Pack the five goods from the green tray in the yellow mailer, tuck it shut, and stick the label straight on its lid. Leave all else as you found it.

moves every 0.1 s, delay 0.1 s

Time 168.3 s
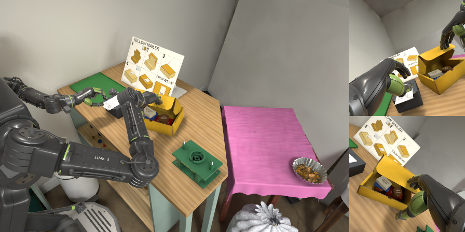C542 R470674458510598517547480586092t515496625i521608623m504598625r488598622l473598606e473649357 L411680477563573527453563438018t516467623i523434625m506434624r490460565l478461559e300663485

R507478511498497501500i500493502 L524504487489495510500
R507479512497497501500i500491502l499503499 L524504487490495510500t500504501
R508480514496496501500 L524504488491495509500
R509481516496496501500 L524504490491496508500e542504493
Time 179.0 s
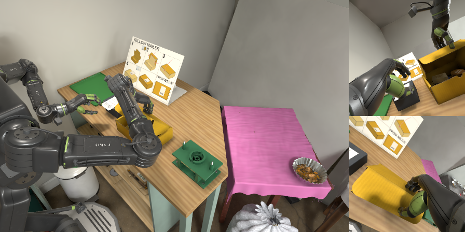C542 R459674449494600494570509571060t515509625i521585625m504585625r488586622l474583611e475640366 L404680469569564532454574452030t515476624i524431625m506430625r490459566l478460560e313644498

R492511491509500492500 L487492537503502493500
R493512492509500492500 L493496521502501496500
R494511493508500493500 L497498506
R496507495505499496500
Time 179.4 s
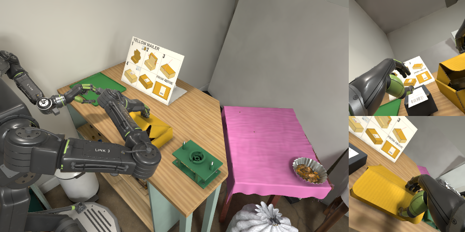C542 R456679446508599507570489571061t515509625i521585625m504585625r488586622l474583611e475645360 L398677485576556533460580456030t515476624i524431625m506430625r490459566l478460560e297635498

R498503497502499498500
hold
L500499499
hold
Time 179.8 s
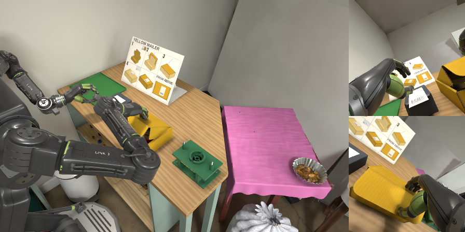C542 R455681445512599512569483571061t515509625i521585625m504585625r488586622l474583611e474647358 L398677485576556533460580456030t515476624i524431625m506430625r490459566l478460560e296635497

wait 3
R501500498 L501499498500500499500
Rt501501499 L502499498
hold
hold
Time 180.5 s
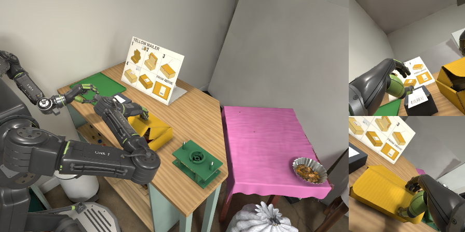C542 R455681445512599512569483571061t515509624i521585625m504585625r488586622l474583611e474647357 L399677485576555533461581456030t515476624i524431625m506430625r490459566l478460560e297635498

Ri500499500
R500500499501500499500t500507501i500494500r500495500l499502498
R500502498504500496500t499507501i500496500r500488500l499495498
R499505498508499493500i500501500
R499505498509499492500t499504500r500495499l499497499
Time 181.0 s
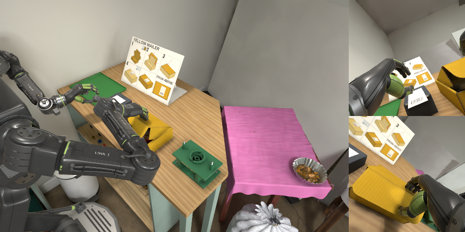C542 R456682445514598514568480570056t516513624i521582625m504585625r488580622l473582610e474648357 L399677485576555533461581456030t515476624i524431625m506430625r490459566l478460560e297635498

R500504499509500492500t500504500i500497500m500499500r500501499l500501500e498506493
R500504500510500491500t500506499i500494500m500498500
R500505500510500491500t500506499r500501500
R500505500510500491500t500506500i500496500m500497500r500499500l500498500
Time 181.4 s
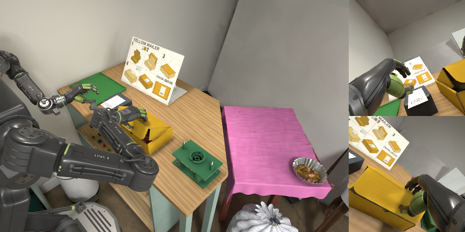C542 R456684446527592528564461567051t515516624i521580625m504584625r488577621l473580609e473651353 L399677485576555533461581456030t515476624i524431625m506430625r490459566l478460560e297635498

R500505499509500492500t501505500i500496500m500497500r500499500l500497500
R500505499508500492500t501505500i500496500m500497500l500497500
R499504500508500493500t501505499i500495499m500497499l500497500
R499502500505500496500t500506499m500497499l500497500
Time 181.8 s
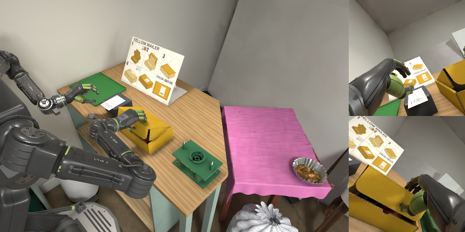C542 R456686446538584539557445561044t515520624i521577626m504580625r488577621l473577609e470656350 L399677484576555533461581456030t515476624i524431625m506430625r490459566l478460560e297635498

R500501500502500498500i500495499
hold
Rt501505500m500499501
R500500499
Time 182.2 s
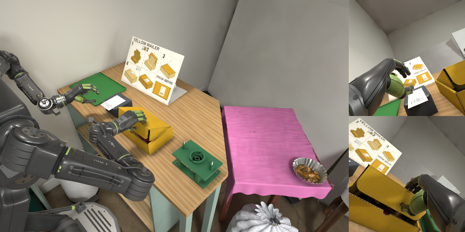C542 R456686446542580543555440558040t514521624i521576625m504578624r488577621l473575609e469657350 L399677485576555533461581456030t515476624i524431625m506430625r490459566l478460560e297635498

Rm500499500l500499500
Rt501506499i500494500m500498500l500498500
hold
R501503499502500498500
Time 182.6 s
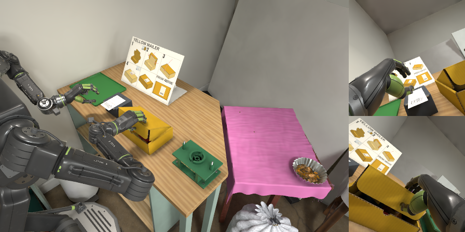C542 R456686446542580543555440558039t515522624i521576625m504577625r488577621l473574609e469658350 L399677485576555533461581456030t515476624i524431625m506430625r490459566l478460560e297635498

R501506499504500497500
R500507498t501506499m500498499l499499500e499502499
R498507497500500500500i500495499
R498506497498501502500m500498500l500499500
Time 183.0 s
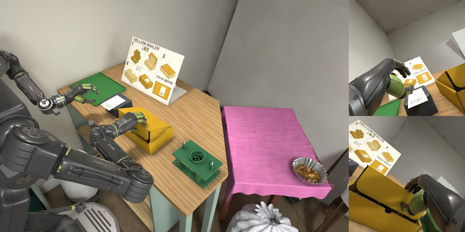C542 R457688446544577546553437556037t515523624i521574625m504576625r488577621l473573609e469659349 L399677484576555533461581456030t515476624i524431625m506430625r490459566l478460560e297635498

R498506496496500504500m500499500
R499503497l500499500
R499501498499500501500
Rt500503500i499497500
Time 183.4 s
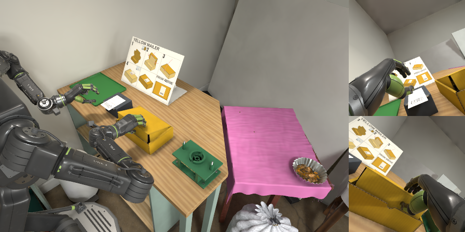C542 R456691445541580543555441558035t515524624i521573625m504575625r488577621l473572609e469659349 L399677485576555533461581456030t515476624i524431625m506430625r490459566l478460560e297635498

Rt500502500
hold
Rt500501500i500497500m500500501
R501500499499500501500i500498500m500500501 L500501499
R501500499496500504500t500501500i500499500m500500499 L500510500t500495499i500502500m500503499r500500499l501500499
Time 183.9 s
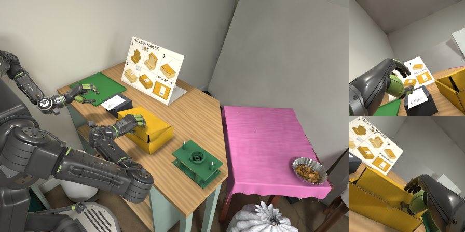C542 R455691445540581542556441559036t515523624i521574626m504575625r488577621l472571609e469659349 L399677485576555533461581456030t515476624i524431625m506430625r490459566l478460560e297635498

R500500499492500507500t500499500i500501500m500501499r500501500l500501500 L501520501t499500500i500499500m500501500r500501500l501500500
R499500498490500509500t500497500i500504500m500503500r500504500l500504500 L501525502500501500500t500496500i500502500m500502500
R498499497490500509500t500494500i500505500m500505500r500506500l500506500 L501526502t500501500i500501500m500499500r500500501
R498500496490500509500t500487500i500511499m500512500r500509500l500514500 L500526502t500501500i500501500e511510500
